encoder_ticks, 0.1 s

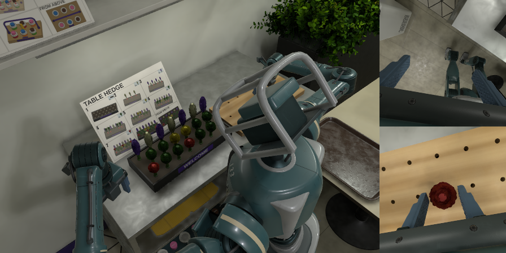R joints 83 110 -93 98 88 -61 7, 312 -636 939, 32 -11 -94, -32 -95 1, 52. L joints 129 64 -94 110 117 -112 50, 361 297 1183, 1 0 -100, 0 -100 0, 110. Torso joints 399. Base. Camera -81 519 1897, 41 -57 -71, -84 -53 -6
2992,3303,994,3160,3055,1354,2127,52,3513,2774,974,3296,3381,775,2622,110,399,0,0,2048

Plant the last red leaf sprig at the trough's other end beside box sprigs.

2986,3295,979,3152,3053,1375,2130,52,3513,2774,974,3296,3380,775,2622,110,399,0,0,2048
